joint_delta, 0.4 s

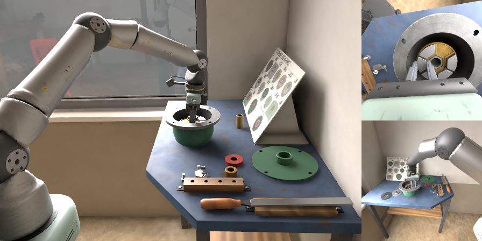R joints 18 55 -35 72 32 70 35, 534 -367 87, -7 10 -99, 100 -2 -7, 23. Torso joints 520. Camera -461 -428 553, 91 9 -41, 8 -100 -5

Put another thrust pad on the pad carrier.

R500500500501500498500515
